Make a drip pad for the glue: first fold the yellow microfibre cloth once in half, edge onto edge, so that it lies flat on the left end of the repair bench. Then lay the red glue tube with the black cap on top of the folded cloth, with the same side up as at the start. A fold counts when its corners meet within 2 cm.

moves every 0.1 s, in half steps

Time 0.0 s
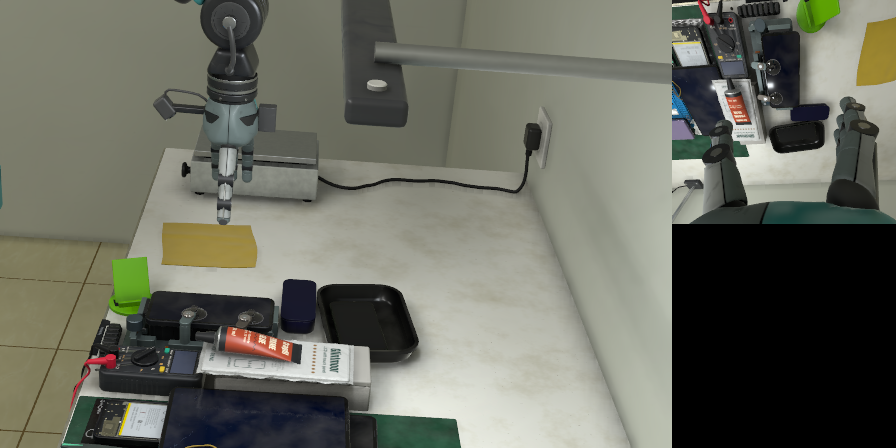C526 R477643566500600500500500600106t500436622i519562623m500562623r481562623

hold
R499504511t500503500i500496500m500496500r500496500
R495510526t500507500i500493500m500493500r500493500
R493516548t500510500i500490500m500490500r500490500
R492522565500498500500t500511499i500490499m500490499r500490499
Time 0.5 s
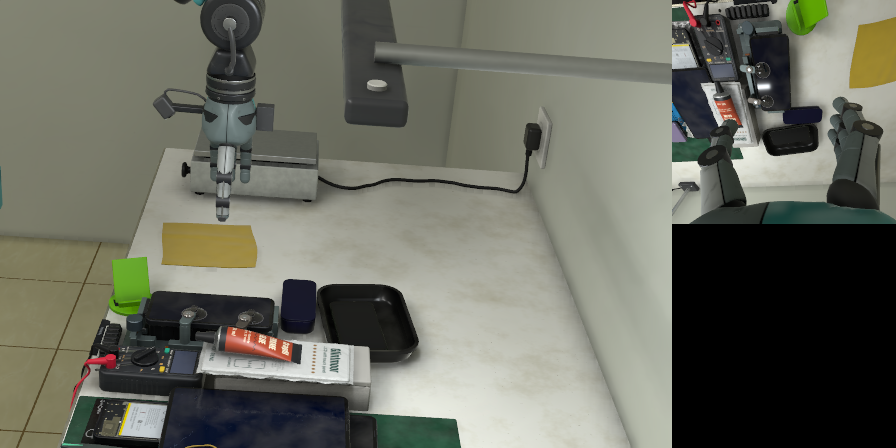C526 R476645571500600500500500600099t500442622i519556624m500556624r481556624

R489526578t500510499i500489499m500489499r500489499
R487530585500498500500t500508500i500489500m500489500r500489500
R486532589500496500500t500506500i500489500m500489500r500489500
R487532591t500505500i500489500m500489500r500489500
R486530589500498500500t500506500i500488500m500488500r500488500
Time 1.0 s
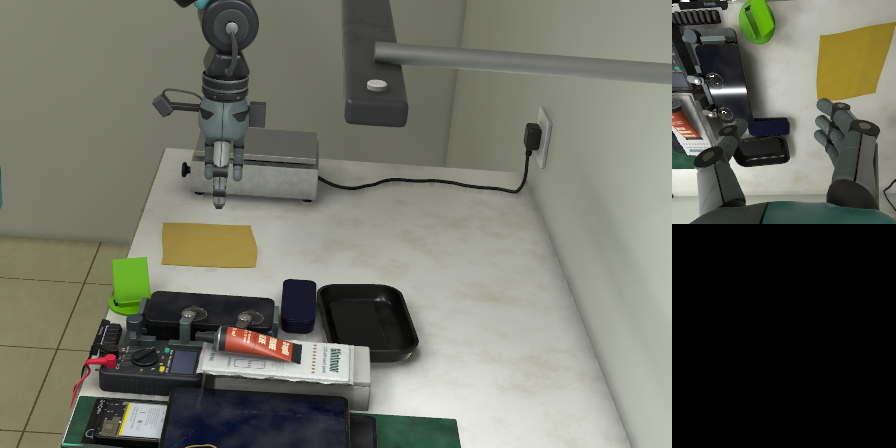C526 R472653596500600500497500600070t500453622i519538623m500538623r481538623

R486530589500496500500t500508499i500489500m500489500r500489500
R486532589t500509499i500495500m500495500r500495500
R487532591502496499500t500510500i500495500m500495500r500495500
R488534589t500510500
R488538589500496500500t500502500i500499500m500499500r500499500
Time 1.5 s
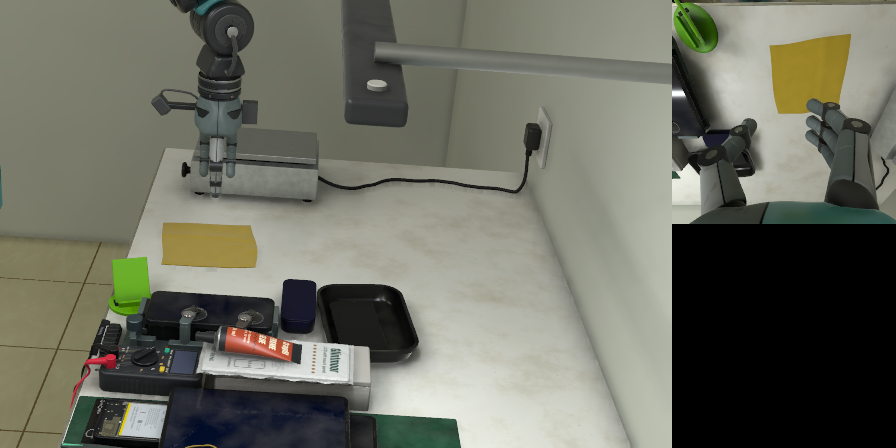C526 R469662620500600500494500600050t500464622i519529623m500529623r481529623

R488542582t500509499i500493499m500493499r500493499
R489544578500498500500t500501500i500499500m500499500r500499500
R490544567502498499500t500504500
R490544559t500509499i500498500m500498500r500498500
R494540550500498500500t500503500i500502500m500502500r500502500
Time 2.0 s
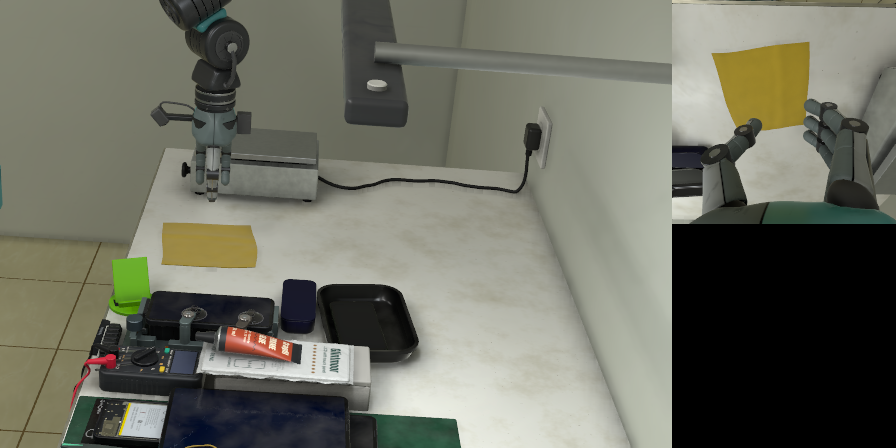C526 R466674639500600500492500600042t500470621i519527623m500527623r481527623

R495536539
R494530531i500502500m500502500r500502500
R495526526
R499516517
hold
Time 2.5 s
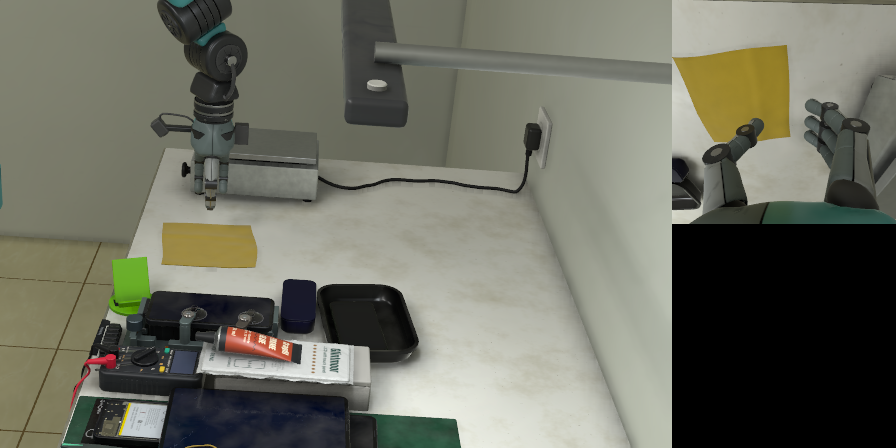C526 R465680646500600500492500600043t500471622i519528623m500528623r481528623

hold
R500500500
R498508501500498500500t500504500i500497500m500497500r500497500
R498518501t500505500i500495500m500495500r500495500
R498524501
R499528502500498500500t500505500i500495500m500495500r500495500
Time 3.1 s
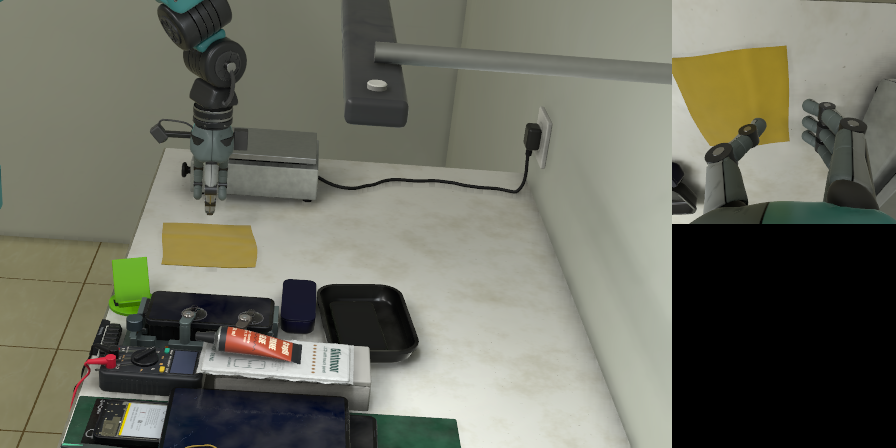C526 R465684646500600500491500600036t500474622i519525623m500525623r481525623

R499526502t500501500i500499500m500499500r500499500
R499524502t500508498i500496499m500496499r500496499
R500522500t500501500i500499500m500499500r500499500
R500518500t500504499i500498500m500498500r500498500
R500514500t500510497i500494499m500494499r500494499
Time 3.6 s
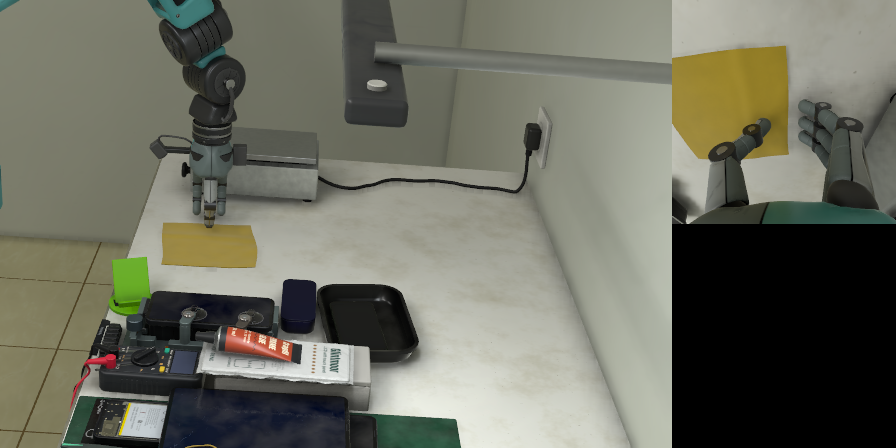C526 R465690646500600500490500600028t500478621i519522623m500522623r481522623

R500510500t500500501i500500501m500500501r500500501
R500506500t500506499i500497500m500497500r500497500
Rt500495502i500502501m500502501r500502501
hold
hold
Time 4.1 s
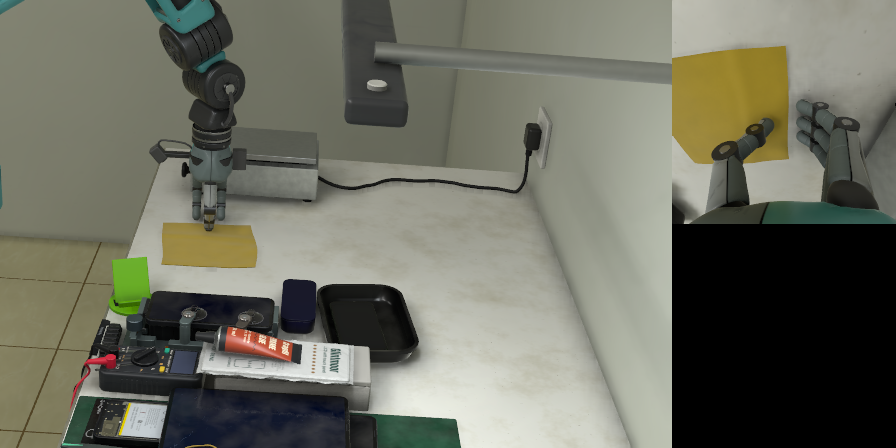C526 R464691646500600500490500600024t500481621i519520623m500520623r481520623

R500502500
R500504500
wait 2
Rt500503500i500496500m500496500r500496500
Rt500505500i500495500m500495500r500495500
Ri500495500m500495500r500495500
Rt500505500i500495500m500495500r500495500
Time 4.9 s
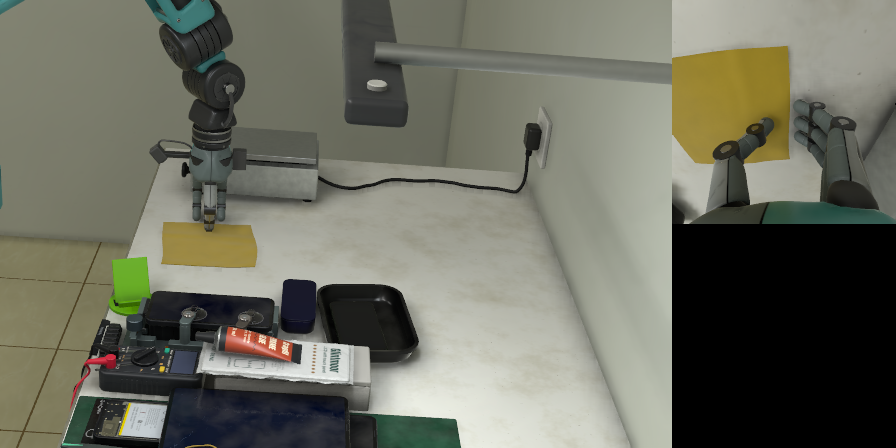C526 R465691646500600500490500600019t500482622i519516623m500516623r481516623

Rt500505500i500495500m500495500r500495500
Ri500495500m500495500r500495500
Rt500505500i500495500m500495500r500495500
Ri500495500m500495500r500495500
Rt500504500
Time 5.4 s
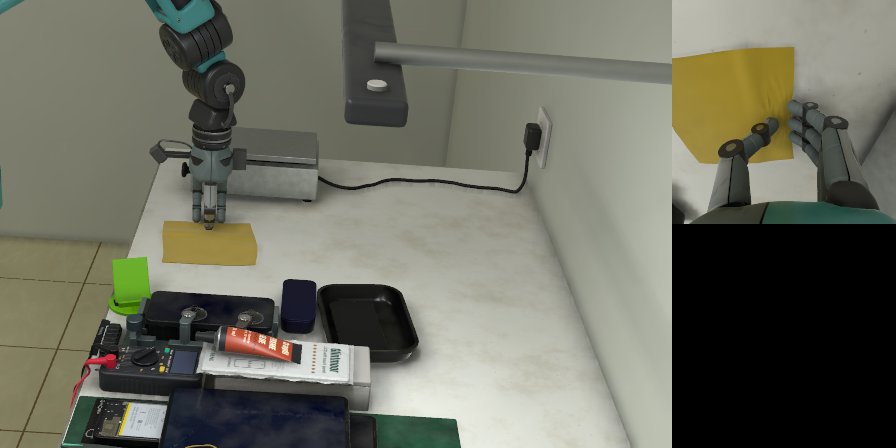C526 R465691646500600500490500600009t500487621i519511623m500510623r481511623

Rt500502499i500498499m500498499r500498499
Rt500505498i500497499m500497499r500497499
Rt500505498i500497499m500497499r500497499
hold
hold
R499494498502500499500
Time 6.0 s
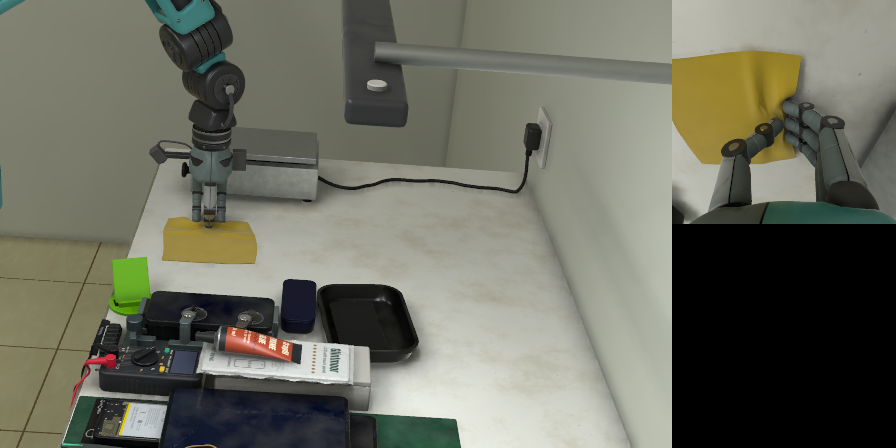C526 R464692646500600500490500600000t500492620i519506622m500507622r481506622

R500480494504500501500
R501468487511500501500i500499500
R503464480521500502500t500502500
R504466470532500503500
R503474460537500504500r500499500
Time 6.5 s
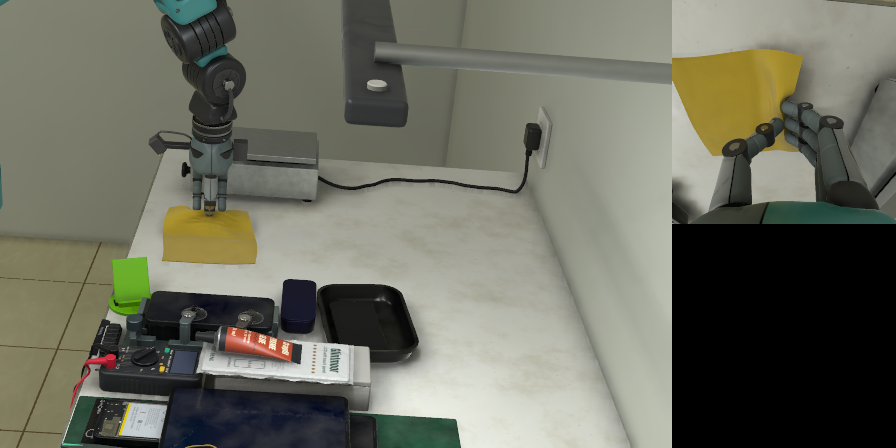C526 R465684642499599515490485598000t500493620i519505622m500507623r481506622

R503482451537500504500i500499500m500497500
R505490446537500504500m500497499
R506498442538500503500
R505508444538500503500t500501500
R504516449537500504500t500500501i500501500m500498499
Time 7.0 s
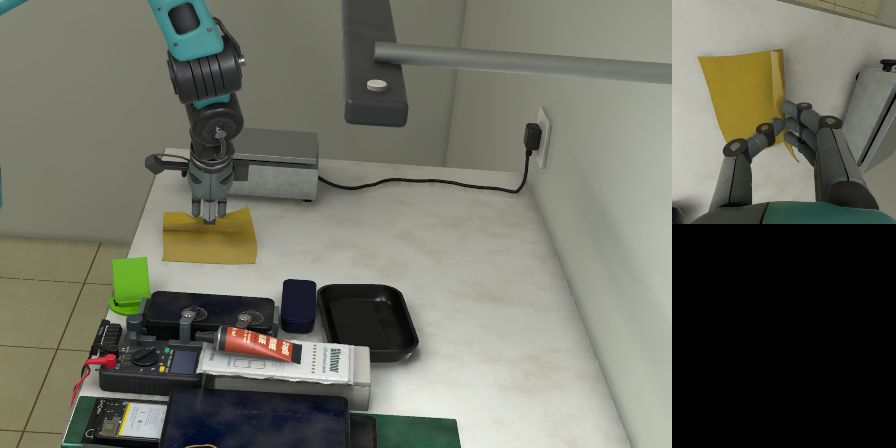C526 R466682630496590544491455589000t500493620i519505622m500507623r481505622

R502520458537500504500r500501500
R501520468532500503500m500499500
R503520474528500504500m500499500r500501501
R501514483521500502500t500499500
hold
